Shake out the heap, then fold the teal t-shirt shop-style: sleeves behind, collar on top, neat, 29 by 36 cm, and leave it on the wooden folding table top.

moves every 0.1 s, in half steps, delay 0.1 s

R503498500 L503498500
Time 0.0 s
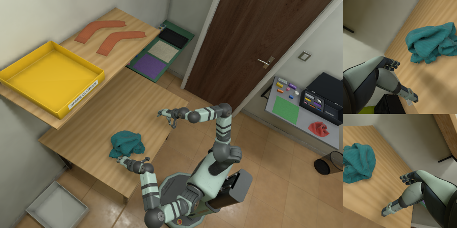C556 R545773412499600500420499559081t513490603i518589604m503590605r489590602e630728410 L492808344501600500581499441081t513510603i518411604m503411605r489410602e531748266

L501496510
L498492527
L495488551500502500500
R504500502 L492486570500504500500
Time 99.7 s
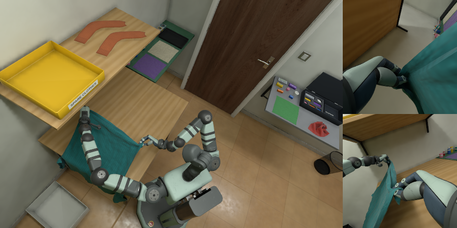C556 R510794376413533464460494591000t512533605i519541605m504541605r490539602e606746406 L417794427472577557508561421000t512469605i518458605m503459606r489462603e461772315

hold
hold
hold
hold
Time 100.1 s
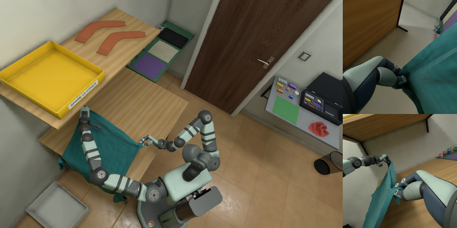C556 R510794376413533464460494591000t512533605i519541605m504541605r490539602e606746406 L417794427472577557508561421000t512469605i518458605m503459606r489462603e461772315

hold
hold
R506508503501500499500 L506508503497500503500
R508522506502500496500 L508522509494498503500
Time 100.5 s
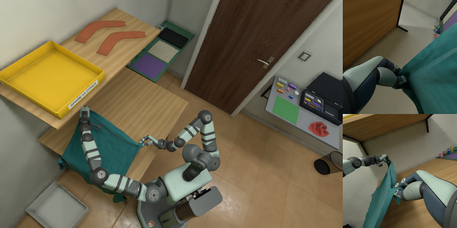C556 R510794376413533464460494591000t512533605i519541605m504541605r490539602e606746406 L417794427472577557508561421000t512469605i518458605m503459606r489462603e461772315

R511538512502500493500 L511538515490498504500
R514546515503500492500 L512548519488498505500
R515552516503500492500 L513554520486496505500
R515552516503500492500 L513552520486496505500
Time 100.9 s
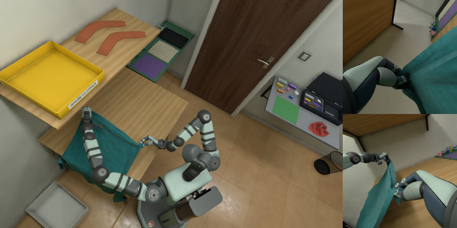C556 R511802378415538465460495591000t512533605i519541605m504541605r490539602e606751409 L418801429470580551507556417000t512469605i518458605m503459606r489462603e462773319

R515552516503498492500 L513550520487496504500
R515552516503498492500 L512554519487496504500
R513552517503500492500 L513552520487498507500
R512550516503500492500 L513552520487498507500
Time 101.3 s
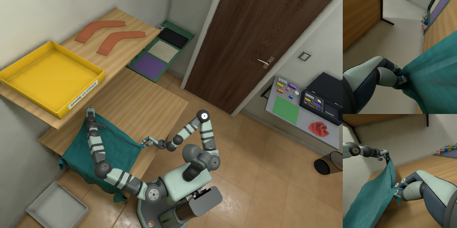C556 R514814382418544465459495591000t512533605i519541605m504541605r490539602e608760416 L420813433466584542508547412000t512469605i518458606m503459606r489462603e464775326

R514550515505500490500 L513552520486498505500
R514550515503500492500 L512550519487496504500
R511540512502500493500 L511540515490496504500
R508530509503500494500 L508530512493498504500
